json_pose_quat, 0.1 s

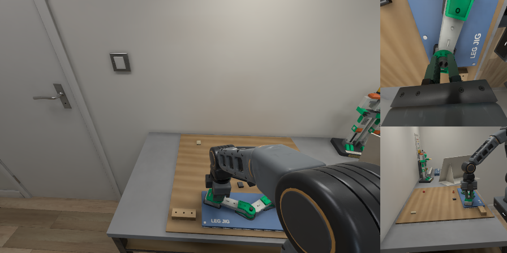R 406 99 68, 0 0 -100, -100 -9 0, 19. Base. Camera 28 173 622, 82 6 -57, 7 -100 0
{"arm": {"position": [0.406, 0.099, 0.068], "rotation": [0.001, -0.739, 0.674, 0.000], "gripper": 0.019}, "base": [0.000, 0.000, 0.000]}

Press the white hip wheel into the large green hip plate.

{"arm": {"position": [0.405, 0.099, 0.068], "rotation": [0.000, -0.739, 0.674, 0.000], "gripper": 0.033}}
